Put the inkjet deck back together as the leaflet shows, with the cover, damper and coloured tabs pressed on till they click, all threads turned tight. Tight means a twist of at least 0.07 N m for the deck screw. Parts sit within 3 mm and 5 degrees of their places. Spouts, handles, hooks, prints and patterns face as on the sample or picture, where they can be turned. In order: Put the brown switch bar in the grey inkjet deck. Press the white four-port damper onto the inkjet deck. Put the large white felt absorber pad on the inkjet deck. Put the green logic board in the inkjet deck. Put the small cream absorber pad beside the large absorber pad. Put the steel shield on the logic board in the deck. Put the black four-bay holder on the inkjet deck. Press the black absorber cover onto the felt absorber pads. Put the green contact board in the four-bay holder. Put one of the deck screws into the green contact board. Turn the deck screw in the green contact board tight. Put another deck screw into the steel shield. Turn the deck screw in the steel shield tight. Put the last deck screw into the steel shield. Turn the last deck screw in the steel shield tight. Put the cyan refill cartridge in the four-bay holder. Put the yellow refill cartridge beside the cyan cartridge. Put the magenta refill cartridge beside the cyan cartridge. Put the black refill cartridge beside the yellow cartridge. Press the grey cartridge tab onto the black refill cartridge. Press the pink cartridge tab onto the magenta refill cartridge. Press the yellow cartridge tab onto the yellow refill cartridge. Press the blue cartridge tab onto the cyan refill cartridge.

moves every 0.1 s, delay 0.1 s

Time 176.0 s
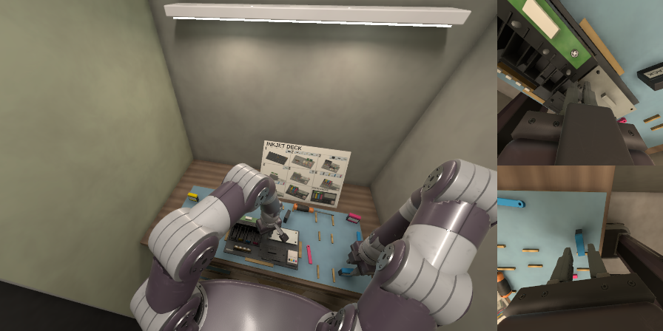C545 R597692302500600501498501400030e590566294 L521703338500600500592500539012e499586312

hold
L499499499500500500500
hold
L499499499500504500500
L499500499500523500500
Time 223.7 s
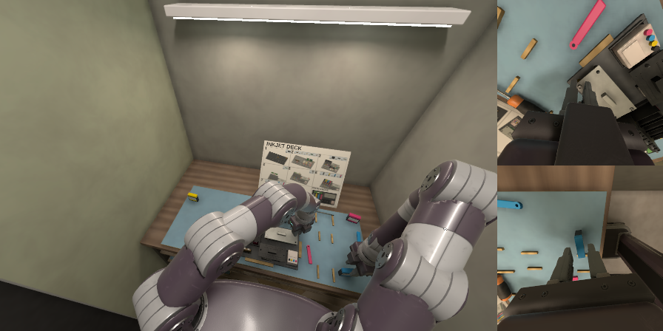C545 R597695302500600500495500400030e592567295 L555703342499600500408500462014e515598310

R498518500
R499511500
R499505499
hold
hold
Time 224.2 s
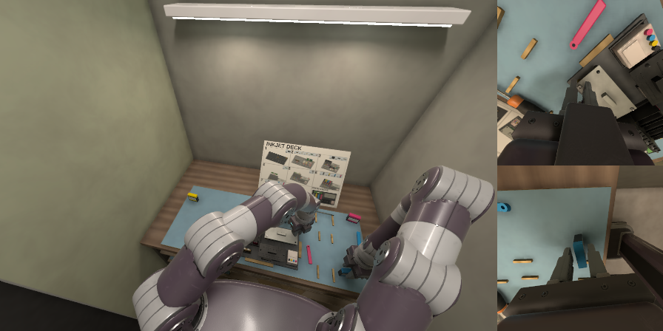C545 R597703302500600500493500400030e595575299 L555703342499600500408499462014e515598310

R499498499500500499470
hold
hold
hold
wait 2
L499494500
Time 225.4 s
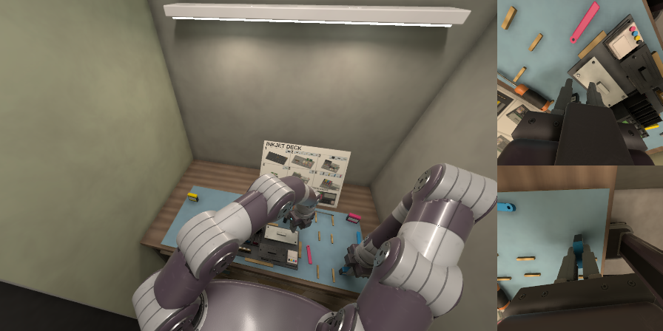C545 R597699302501600500493501400015e593573298 L552693343500600500408500460030e512591309

R477476507500511501500 L456489516500491500500
R467485512500516500500 L451496518500491500500
R459491517500522500500 L450499519500490500500
R453492520500525501500 L450500519500490500500
R449492521500526501500 L449500518500490501500
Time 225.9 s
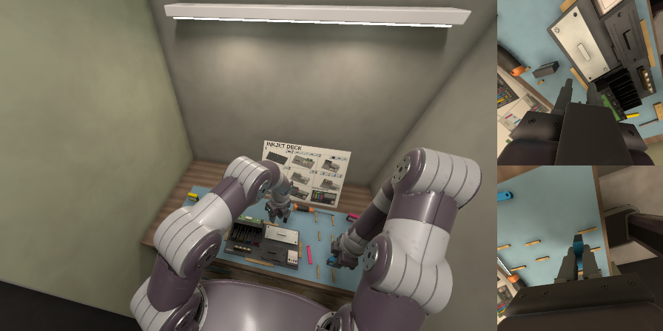C545 R581690308501600501464501407015e579563299 L528689352501600500417500445030e500582314

R448492522500527501500e456495506 L448499518501490501500
R448493522500527501500 L449499518501490501500
R447491522500529500500 L450499518500490501500
R447492522500528500500 L450499519500489500500
R448494521500527500500 L449500519500489500500
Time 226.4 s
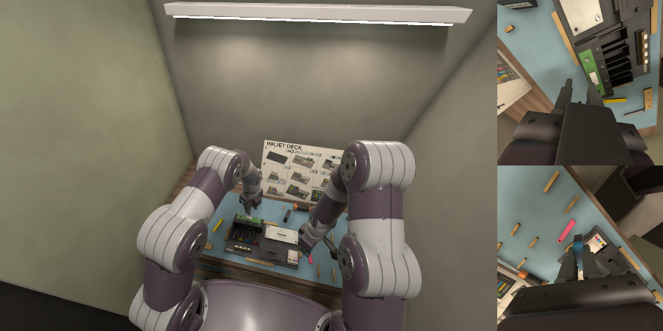C545 R553686319501600501424501436015e555561303 L501688362500600500428500430030e485578320

R448495520500527501500 L449500519501490501500
R448495519500527501500 L450499519501490501500
R448495519501527501500 L450499519500490501500
R449495519501527501500 L450500519500490501500
R450495519500526501500 L450500519501490501500
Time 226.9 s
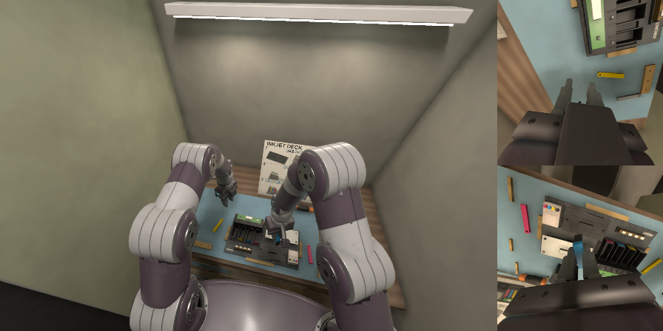C545 R526683330501600501402501480015e536562302 L474688373500600500443500418030e470579325

R451496518500525501500 L450499519501490501500
R458497516501522501500 L450499519500490501500
R468498513501518501500 L450499519500490501500
R479503508500512501500 L451499519501489500500
R489507504500507501500 L452500518501490500500
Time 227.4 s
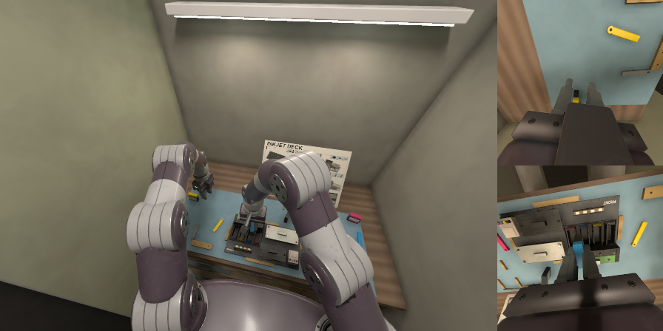C545 R504682338500600501402500520015e524567302 L447688383500600500460500408030e455584330

R496505502 L457501516500491501500
R499503500 L464502514500492501500
L477505509501495501500
L489508503501498501500
L496505501
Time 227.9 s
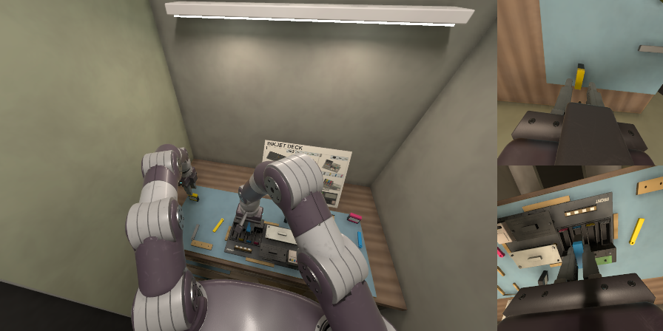C545 R502684339500600500403499524015e522570303 L429691390500600500472500404030e443593334

hold
hold
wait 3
R502499498 L502498498
L503498498
hold
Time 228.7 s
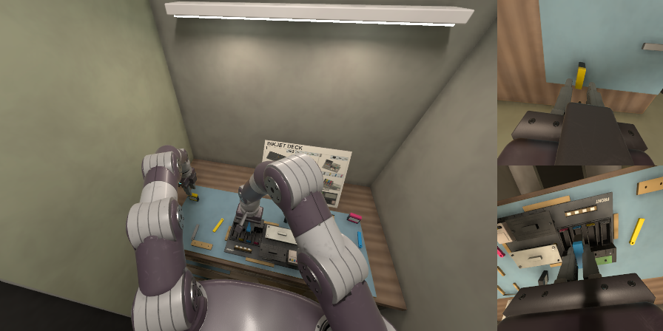C545 R502684339500600500403499524015e522570303 L428691391500600501472501404030e443595334

hold
R501499499
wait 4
R501500498
R501502498
R501504498
R501504499
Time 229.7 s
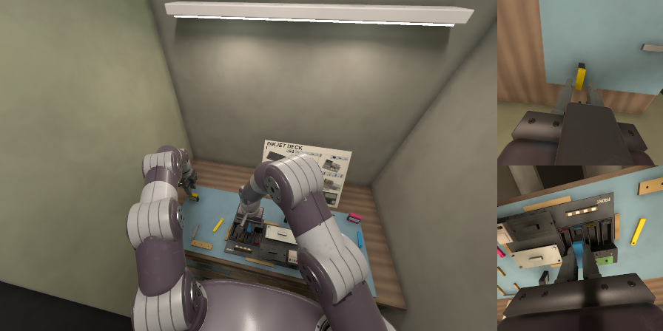C545 R502685339500600500403500524015e522570303 L429691391500600501472501404030e443594334

R501504499
R501505499
R501505498
R501505498500499500500
R501504498
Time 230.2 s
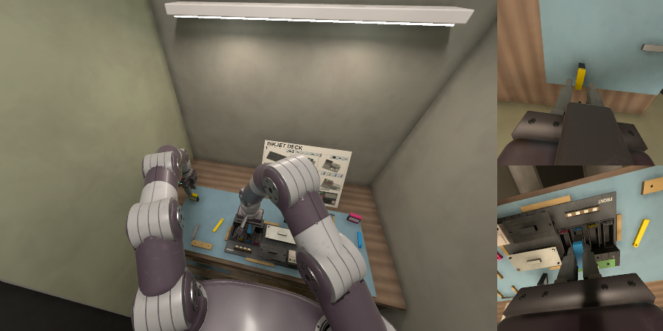C545 R502688339500600500403500524015e521572305 L429691391500600501472501404030e443594334

R501504499
R501504499
R500505499
R500505498
R501505498
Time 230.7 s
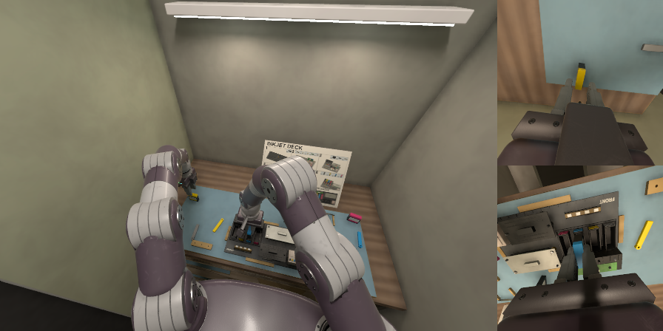C545 R502691339500600500403500523015e521574306 L429691391500600501472501404030e443594334

R501504499
R501504499
R501505499
R501506499
R501507499
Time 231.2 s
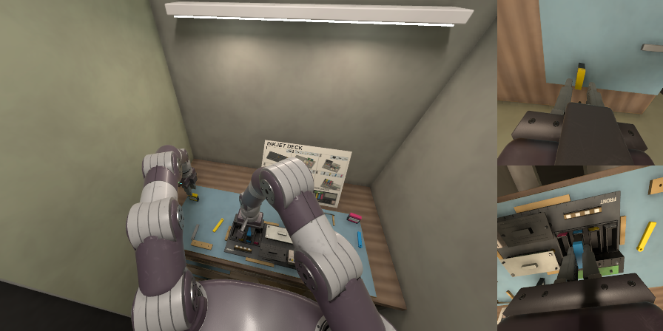C545 R502693339500600500403500523015e520576307 L429691391500600501472501404030e443594335

R501507499
R501507499
R501507499
R501507499
R501507499
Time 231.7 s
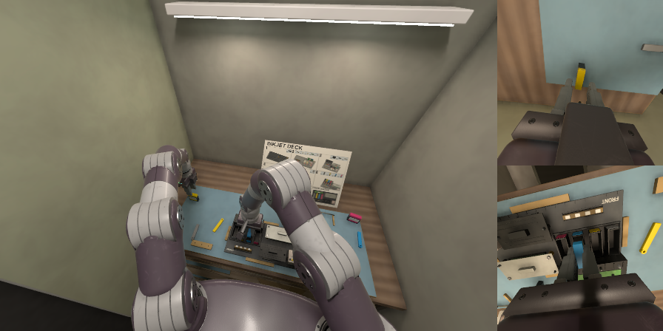C545 R502697339500600500403500523015e519579308 L429691391500600501472501404030e443594335

R501507498
R501507498
R501507499
R501508499500500500500
R501510499
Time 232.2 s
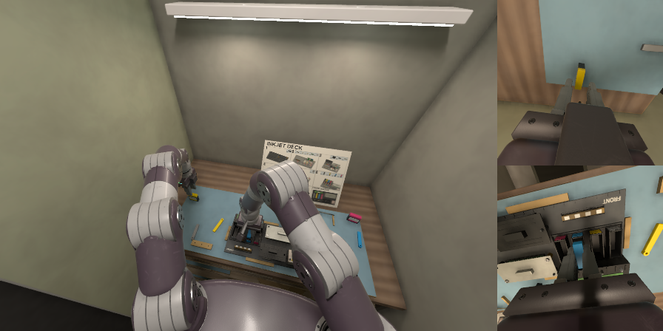C545 R502699339500600501403499523015e519580309 L429691391500600501472501404030e443595335

hold
hold
R502504499 L500504501
R502500499500500500510 L500510501
R501499499 L500517500500499500500
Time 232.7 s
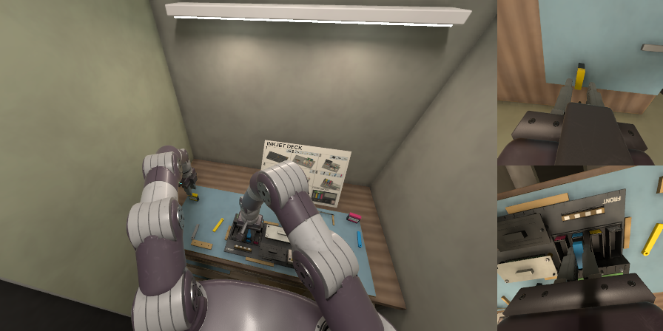C545 R502698339500600501403499523015e519580310 L428692391500600501472501404030e443596336

R501498498 L501520499
L501517498
L501511497
L500505498
hold
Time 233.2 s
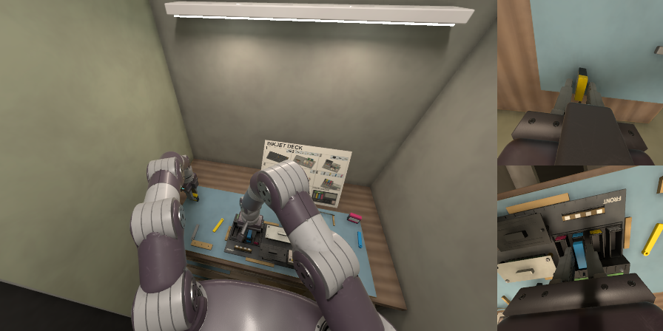C545 R502698338500600501403499523025e519580309 L428701391500600500473500404030e442602337

hold
L501498499500500501470
hold
hold
hold
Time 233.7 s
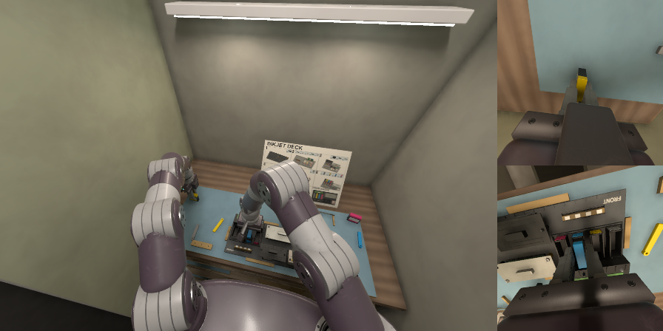C545 R502698338500600501403500523025e519580309 L428702391499600500473500404015e442602337

hold
hold
R501494499 L501493499
R502487499 L502486499
R507479500500498500500 L504476496500498500500
R513475501500496500505 L509470492500494500500
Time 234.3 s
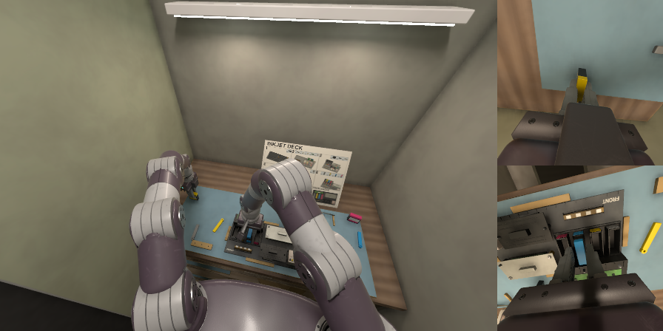C545 R503695338500600501403500523025e520578307 L429698390499600500474500404015e443600336

R526481503500492500500 L518474486500488500500
R538491505500488500500 L527483479500482500500
R546498507500486500500 L535489474500477500500
R551500508500485500500 L540491470499473499500
R553501508500484499500 L543492467499470499500
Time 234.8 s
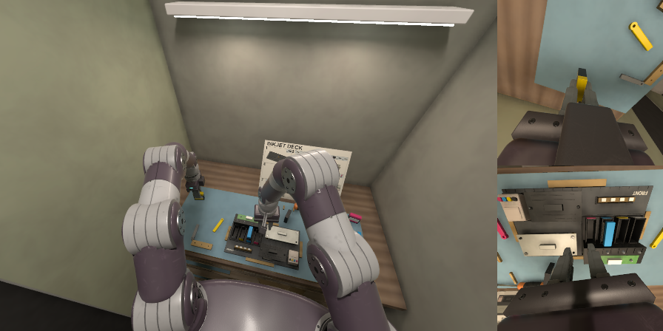C545 R521689342499600500400499503030e531571308 L441688381499600501505502400015e449585330

R553501508501483499500 L544492466499470499500
R554501508501483499500 L544492465499470500500
R555501507500483499500 L544492465499470500500
R555501507500483499500 L544492465500469499500
R554501508500483499500 L544492466500469499500
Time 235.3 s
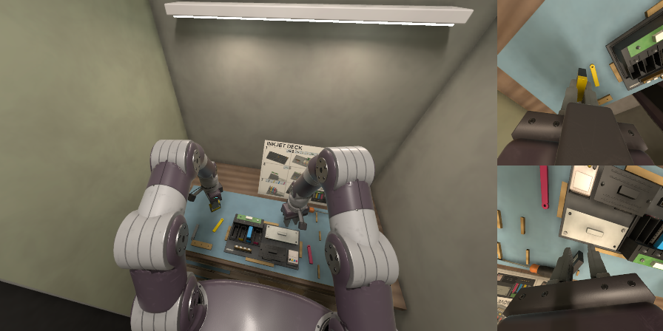C545 R549689347499600500404500472030e549571312 L464684364499600501557502418015e462573321

R554501509500483499500 L544492466499469499500
R554501509501483499500 L544492466499470499500
R554501508501484499500 L540492469499472499500
R553501508500484499500 L535494473499475499500
R553501508500483499500 L528500478499480499500
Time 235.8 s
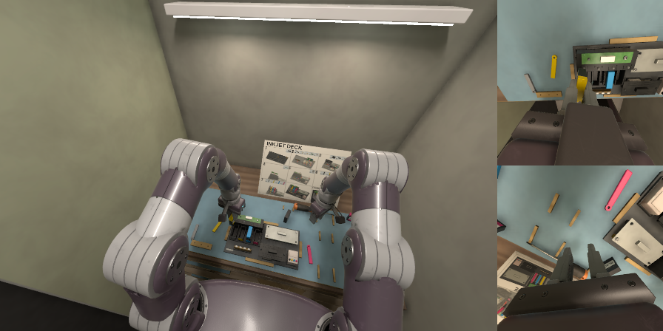C545 R578690352500600501417500445030e567574313 L486680347500600501591501460015e473566310

R553501509500483499500 L520506483500486499500
R554501509501483499500 L512510490500492499500
R553501509501483499500 L505511495500496500500
R552501508500484499500 L501508498
R551501508500484499500
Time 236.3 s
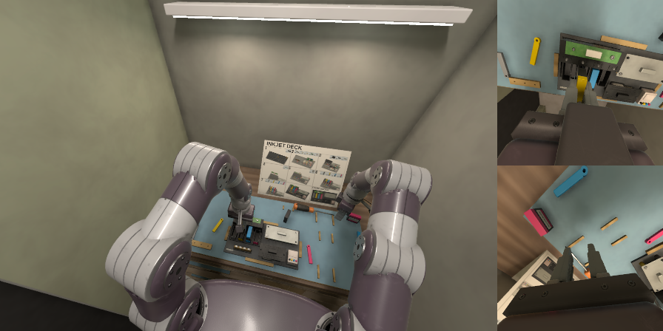C545 R606691356500600501438500421030e583582312 L494685341500600501597500478015e479567308

R544501507501486499500 L499500500
R537500505501488499500
R525499504500492499500
R514500502500495499500
R506500501
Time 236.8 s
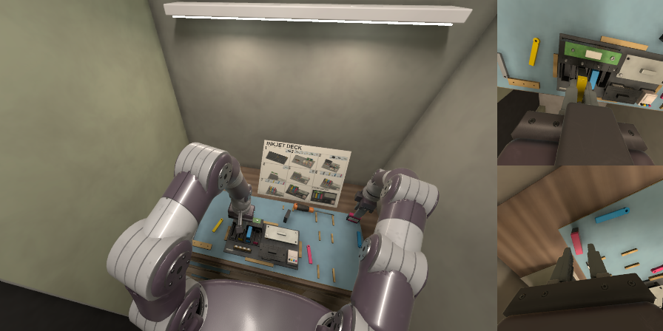C545 R626691359500600500456500410030e594594311 L494685341500600501597500477015e479568309

hold
hold
hold
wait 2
R498498500 L497500499
hold
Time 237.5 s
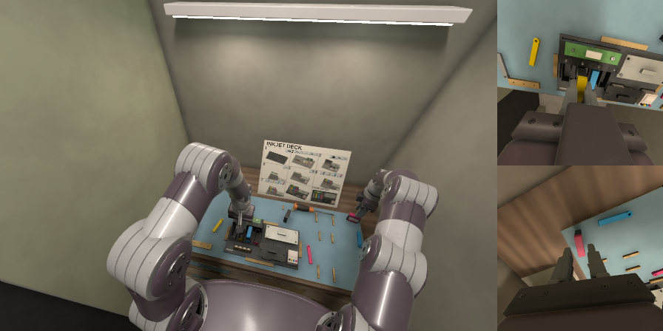C545 R627691360500600501457501410030e595595311 L494685341500600501597500477015e479568309

hold
hold
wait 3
R498499499 L499500499
L499502499
L499504499
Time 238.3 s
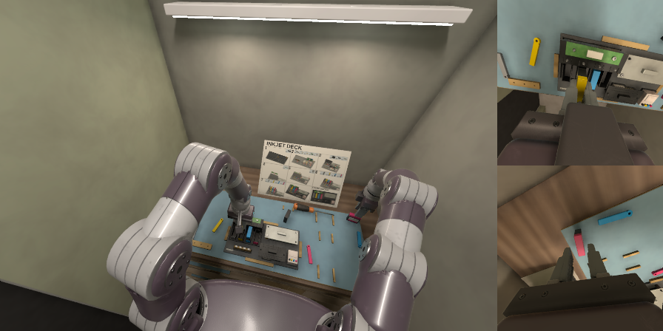C545 R627691360500600501457501410030e595595311 L494686341500600501597500477015e479568309

L499504498
L499504498
L499504498
L499505498
L499505498
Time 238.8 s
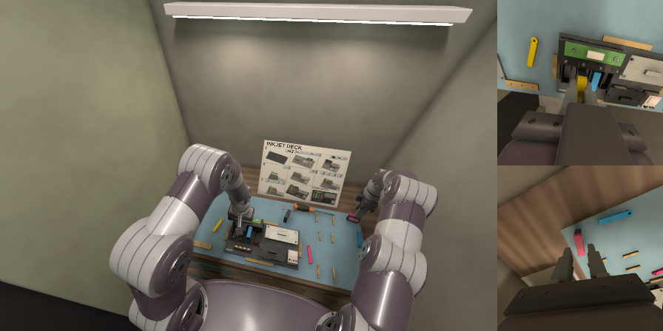C545 R627691360500600501457501410030e595595311 L494688341500600501597500477015e480569310

L499504498
L499504499500501500500
L499504499
L499504499
L499505499
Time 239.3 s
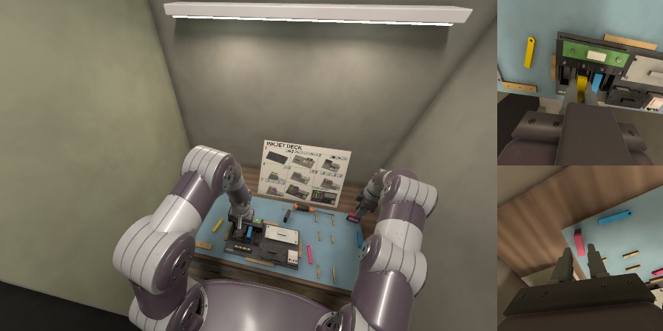C545 R627691360500600501457501410030e595595311 L494691341500600501597500477015e481571311

L499505499
L499504499
L499504499
L499505499
L499506499
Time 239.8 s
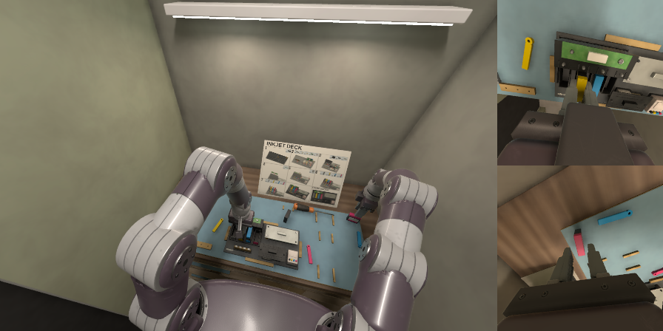C545 R627691360500600501457501410030e595595311 L494694341500600501597501477015e481573313

L499507499
L499508499
L499508499
L499507499
L499507499
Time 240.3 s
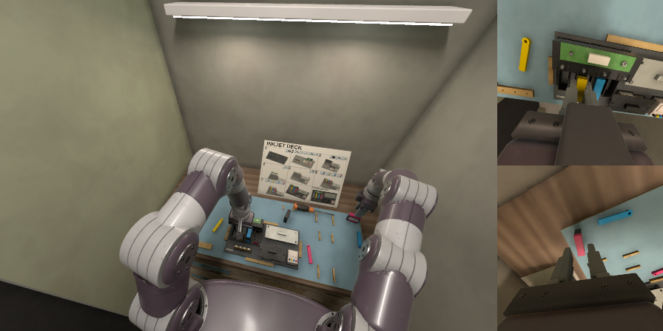C545 R627691360500600501457501410030e595595312 L494697341500600501597501477015e482576314

L499507498
L499507498
L499507499
L499507499
L499507498
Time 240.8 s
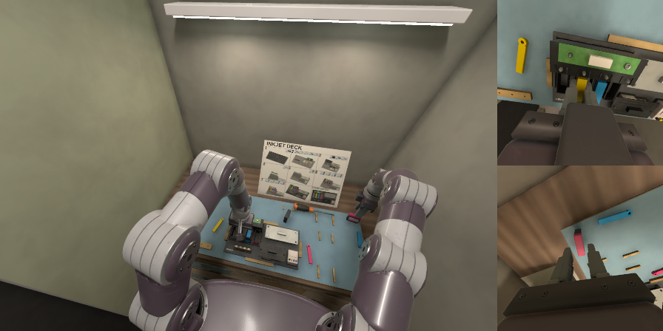C545 R627691360500600501457501410030e595595312 L494699341500600501597500476015e483578315

L499508498
hold
hold
R500504500 L499504498
R500509500 L499500498500500500510
R499516500 L499499498
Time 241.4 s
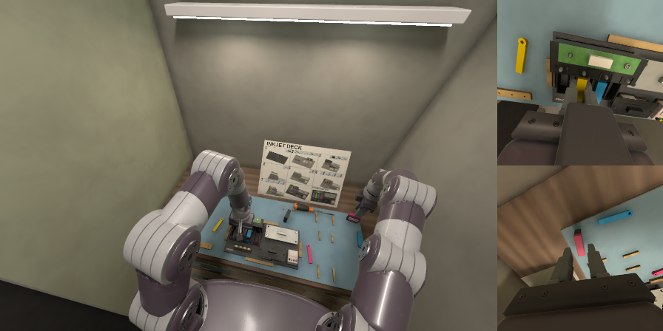C545 R627692360500600501457501410030e595596312 L494699341500600501597500476015e483578316

R499520500
R499518499
R499511498
R499505499
hold
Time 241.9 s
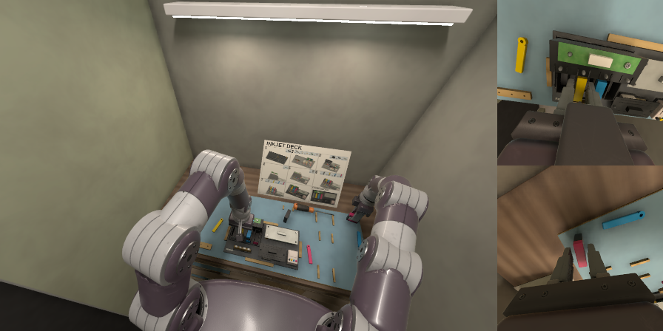C545 R627701360500600500457500410030e596602313 L494699340500600501597501476025e482577315

R499499499
R499498499500500500470
hold
R499499499
hold
